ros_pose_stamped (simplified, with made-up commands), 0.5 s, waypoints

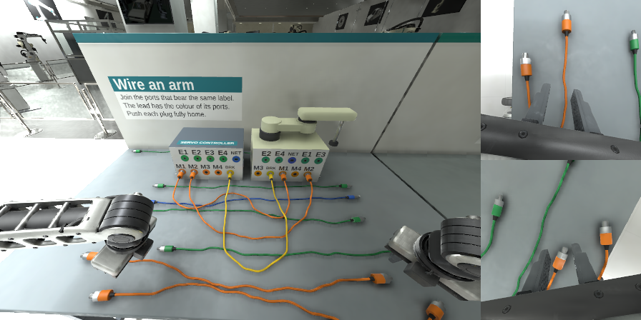R 298 -368 85, 25 -28 -93, -77 -63 -1, 33. L 293 285 85, 9 45 -89, 98 -20 0, 32. Base. Head 3 36. Camera 127 4 499, 81 4 -59, 5 -100 0
right_pose: {position: {x: 0.2983, y: -0.3680, z: 0.0851}, orientation: {x: 0.887, y: -0.421, z: 0.176, w: 0.077}}
right_gripper: {position: 0.0325}
left_pose: {position: {x: 0.2926, y: 0.2847, z: 0.0853}, orientation: {x: -0.753, y: -0.614, z: -0.183, w: 0.149}}
left_gripper: {position: 0.0320}
base: {forward: 0.0000, left: 0.0000, turn_left: 0.000}
head: {pan: 0.048, tilt: 0.631}

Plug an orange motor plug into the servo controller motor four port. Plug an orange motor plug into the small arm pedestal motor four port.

right_pose: {position: {x: 0.2355, y: -0.4275, z: 0.0535}, orientation: {x: 0.842, y: -0.507, z: 0.157, w: 0.094}}
left_pose: {position: {x: 0.2302, y: 0.3300, z: 0.0541}, orientation: {x: -0.656, y: -0.717, z: -0.159, w: 0.173}}
